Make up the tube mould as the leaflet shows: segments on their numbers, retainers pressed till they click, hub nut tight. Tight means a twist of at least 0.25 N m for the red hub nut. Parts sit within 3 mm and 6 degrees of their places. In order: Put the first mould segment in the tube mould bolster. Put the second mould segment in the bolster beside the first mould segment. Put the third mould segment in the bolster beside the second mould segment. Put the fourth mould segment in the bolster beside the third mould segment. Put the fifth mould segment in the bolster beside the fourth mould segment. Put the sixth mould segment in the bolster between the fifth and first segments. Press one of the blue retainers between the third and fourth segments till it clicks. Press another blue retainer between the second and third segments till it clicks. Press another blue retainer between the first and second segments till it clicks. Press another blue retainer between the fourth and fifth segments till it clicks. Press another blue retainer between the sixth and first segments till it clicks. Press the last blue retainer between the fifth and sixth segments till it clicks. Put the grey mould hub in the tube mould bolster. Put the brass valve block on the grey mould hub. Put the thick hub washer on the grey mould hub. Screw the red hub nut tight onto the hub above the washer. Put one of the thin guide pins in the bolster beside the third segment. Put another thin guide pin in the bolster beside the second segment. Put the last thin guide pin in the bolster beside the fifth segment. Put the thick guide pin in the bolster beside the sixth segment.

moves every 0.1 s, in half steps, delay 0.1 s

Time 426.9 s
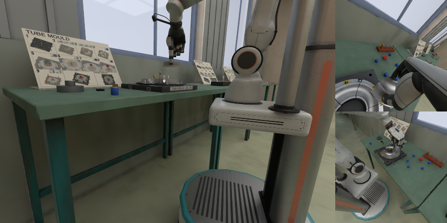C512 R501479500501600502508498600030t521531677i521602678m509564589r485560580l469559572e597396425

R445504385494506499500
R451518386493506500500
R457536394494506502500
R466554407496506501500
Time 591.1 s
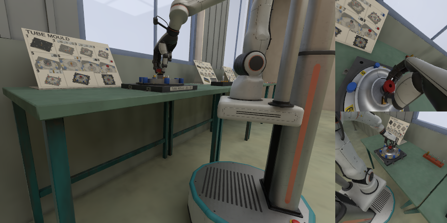C512 R488494480500600499459500591035t521536676i535592678m509592678r485561580l469559573e604394459

R502498503501578497500
R504498502499580498500t507534490i496483495
R505498504499574498500
R508498502498546497500t512534490i497486495
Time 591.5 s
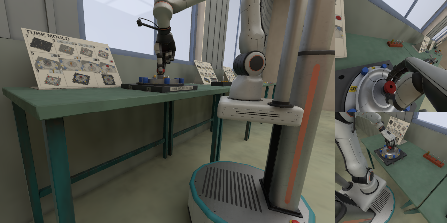C512 R487493480499600501516500599034t515536676i535589678m509593678r485561580l469559573e586395457

R506498501498516497500
hold
Rt513534490i496485495
R506498501500508500500
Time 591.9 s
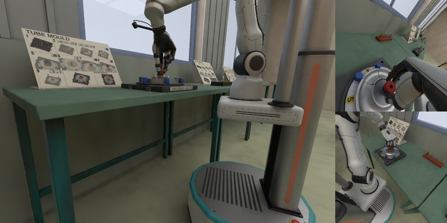C512 R487493480500600501535500594034t516536676i535590678m509593678r485561580l469559573e579397457

R506498501500536500500
R506498501499558498500
R507498500499546498500
Rt513534489i497486495m499483493
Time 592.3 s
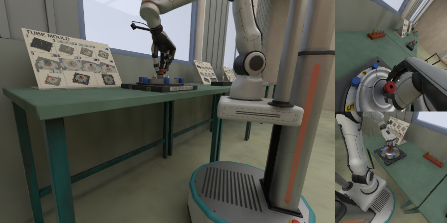C512 R487493481500600501554499584034t517536676i534589678m509593678r485561580l469559573e573399457

R509498499497506499500
hold
Rt511526493i498490496m499487495
Rt503509499i499496499m500495499
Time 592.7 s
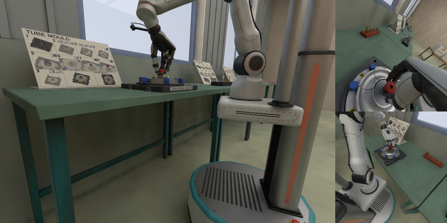C512 R487493481500600501560499580034t517536676i534589678m509594678r485561580l469559573e571399457

Rt499500500i500501500m500501500
Rt499499500m500501500
Rt500499500i499502500m500502500
Rt500499500i499502500m500503500
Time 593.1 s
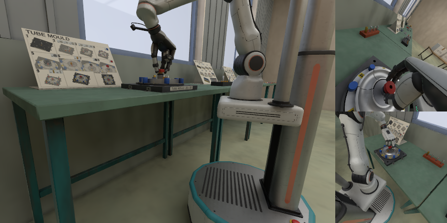C512 R488493481500600501561499579038t518533676i535591678m509595678r485561580l469559573e571399457

Rt500496500i499507500m500506500r500499502l500499502
Rt502490500i500516500m500510500r500500505l500500504
Rt503492500i500515500r500498505l501497507
Rt503498500i500507500r500497509l501499504
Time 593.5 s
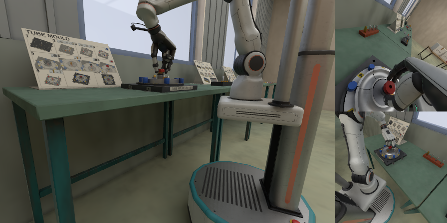C512 R488493480500600501561499579051t518528676i534599678m509601678r485560582l468559575e571399457

Rl502497505
Rr500499507l501499505
Rr500500503l501498504
R501492502r500500502l500500503
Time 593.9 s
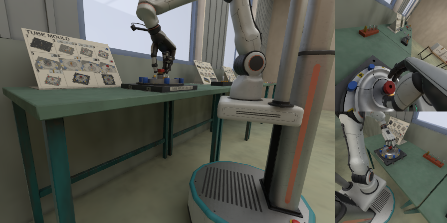C512 R488493480500600501561499579059t521526676i534607678m509606678r486557591l470555582e571399457

R501480502
R503456508r500500501
R505440521
R508456562500496500500l501500500
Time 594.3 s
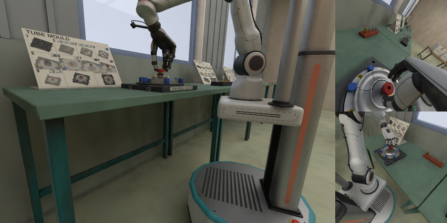C512 R488489481500600501561499579059t521526676i534607678m509606678r486557593l469555584e572399457

R512484603499492498500
R515498625499492498500
R515498628501492502500
R514498624503494501500
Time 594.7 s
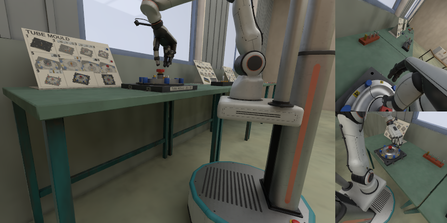C512 R490483500501600499558500582059t521526676i534607678m509606678r486557594l470555585e576398461

R514498624503494501500
R513502625503492501500
R514502626503492501500
R514502624504492499500
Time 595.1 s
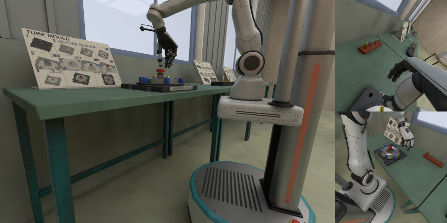C512 R492483527501600498553501585059t521526676i534607678m509606678r486557594l470555585e576398467

R513502625506492501500
R514504626504492502500
R514504626504492502500
R515504625504494502500
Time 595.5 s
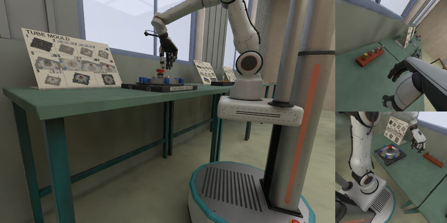C512 R494484554501600498548501588059t521526676i534606678m509606678r486557594l470555585e572400474

R514506624504494502500
R513508625503492501500
R513508622503492501500
R514510624506492501500
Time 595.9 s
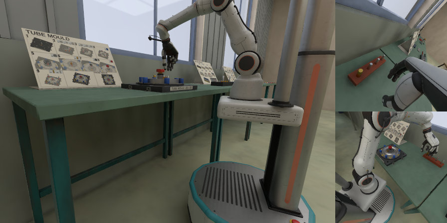C512 R497486581501600497543502590059t521526676i534606678m509606678r486557594l470555585e567406486

R513512622506492501500
R513514622504492502500
R512518613504494502500
R511526594504496502500
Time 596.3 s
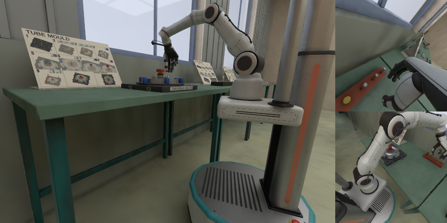C512 R499489608502600497537502593059t521526676i534606678m509606678r486557594l470555585e561415501

R507530570504496502500
R503518537
hold
hold
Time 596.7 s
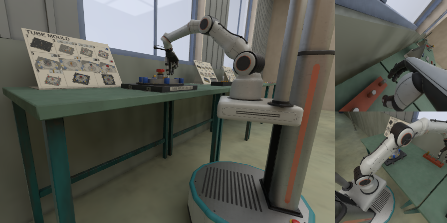C512 R501494624501600498535502594059t521526676i534607678m509606678r486557594l470555585e559425511

hold
hold
hold
hold
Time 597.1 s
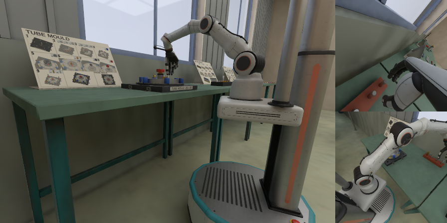C512 R501494624501600499535501594059t521526676i534606678m509606678r486557594l470555585e559424511

R501498497
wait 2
R490510514506500498500t501505500i500495500m500494500
R483522528512500497500
R484532523509500496500i500495500m500494500
R493528512506500498500t500503500i500495500m500494500
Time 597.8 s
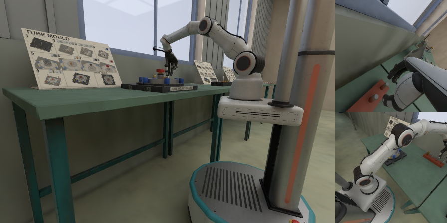C512 R499497628502600503535496594051t521530676i534603678m509601678r486557594l470555585e557427512

R499522503t500503500i500495500m500494500
R502514499t500503500i500495500m500494500
R502504499t500504500i500495500m500494500
Rt500504500i500495500m500494500
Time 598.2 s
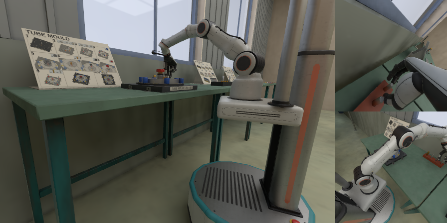C512 R498502629503600505535494594041t522533676i534597678m509594678r486557594l470555585e555429513

Rt500504500i500495500m500494500
Rt500504500i500495500m500494499
Rt499504500i500495500m500494499
Rt499504500i500495500m500494500
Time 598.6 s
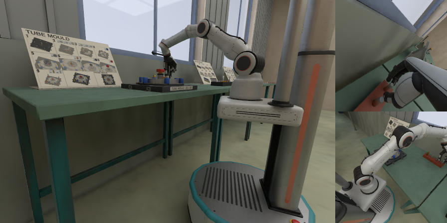C512 R498503629503600506535494594029t522538677i534590678m509587678r486557594l470555585e555429513

Rt500505500i500494500
Rt500505500i500494500m500495500
Rt500505500i500494500m500494500
R501498497t500505500i500494500m500499500
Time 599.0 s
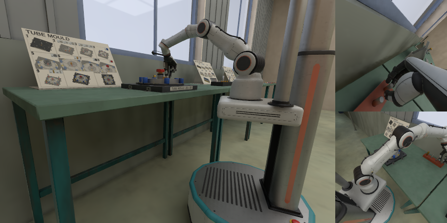C512 R498503630503600506535494594017t521544677i534583678m509581678r486557594l470555585e555429513

Rt500505500i500494500
Rt500505500i500494499
Rt500502500i500497499
Rt500506498i499497498m499495498r500500499l500500499
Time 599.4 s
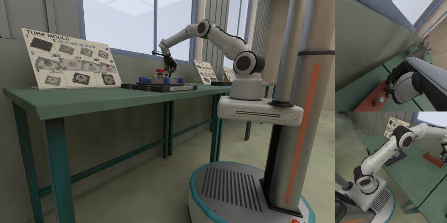C512 R498503629503600506535494594008t521549677i534577679m509580678r486557594l470555585e555429513

Rt501512496i498495498m499492496r500500496l501500496
Rt502517494i498493497m499490495
R502494499t501513496i498494498m500492497r500500496l501501496
R502486496t501510497i499495499m500493497r500500496l501501496
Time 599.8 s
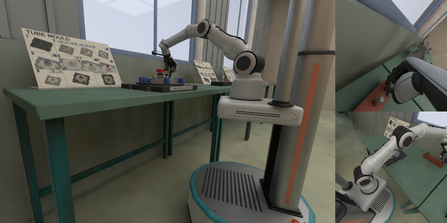C512 R498503629503600506535494594004t522551676i534575677m509578678r486557591l470555581e555429513

R502456489r500501496
R504432473r500501496l500501497
R506438435t500512496i498495498m499492496r500501496l500501497
R508462398r500501496l500501497
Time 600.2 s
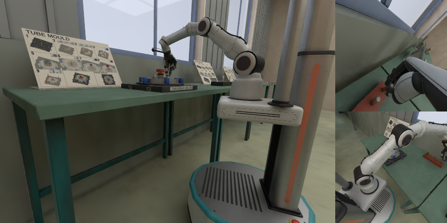C512 R498495627503600506535494594004t522551676i534574678m509578678r486557586l470557577e557426511

R506476375t500514496i498494498m499491496r500501496l500501497
R506484370t501515495i498493497m500490496
R502488368r499502498l500501498
R498490366l500501499
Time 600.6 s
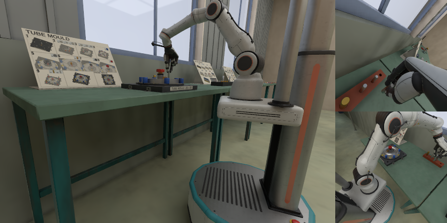C512 R500489603502600507535493594004t522551676i533574678m508578678r486558581l469558573e565409493

R492494365t500515495r499502499
R490496364
R485498365
R480498368
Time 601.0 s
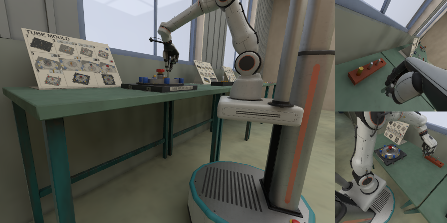C512 R498487574502600508535492593004t522551676i533574678m509578678r485560580l469559572e573401478

R472502371
R467504370
R463508375
R458512381
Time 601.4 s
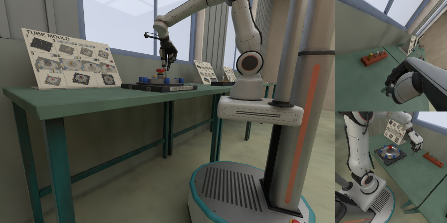C512 R493488545503600508535492593004t522551676i533574678m509578678r485560580l469559572e577398469

R458522400
R468532428
R480524460i499494498m499490495r500501499
R493510486
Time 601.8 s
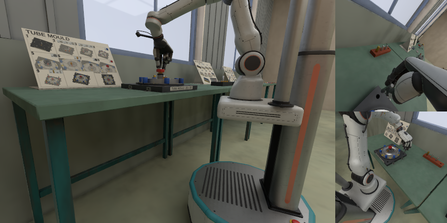C512 R485492524503600508535491593004t522551676i533574678m509578678r485560580l469559572e573399465

hold
hold
hold
hold
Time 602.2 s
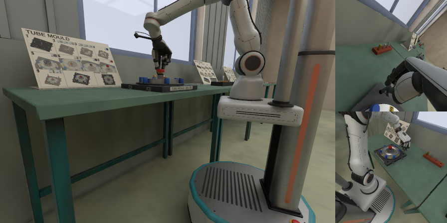C512 R484494522503600507535493593003t522551676i534574678m509578678r486561579l469559572e571399465

hold
R504498502
hold
hold
hold
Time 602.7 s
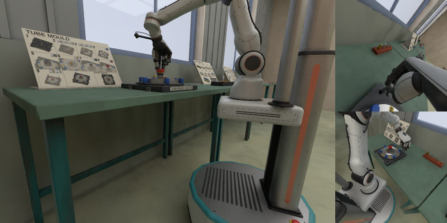C512 R484494522503600506535493594003t522551676i534574678m509578678r486561579l469559572e572399465

R502504506496500501500t499515495i498495498
R501510509494500502500
R502512506
R503510501
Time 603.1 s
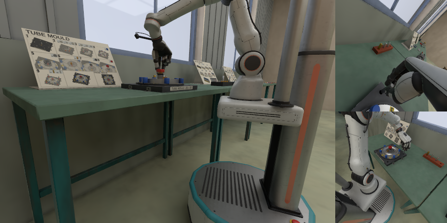C512 R484495523503600504535495594004t522551676i534574678m509578678r486561579l469559572e571399465

R503508501
R503506501
R502506499
R502508499
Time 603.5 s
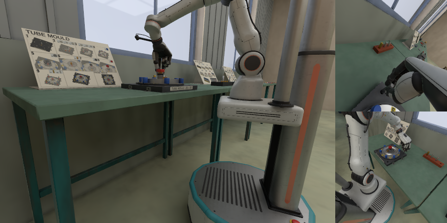C512 R484497523502600504535496594003t521551676i533574678m509578678r486561579l469559572e571399466

hold
hold
R503502501
R503494501
R503484501
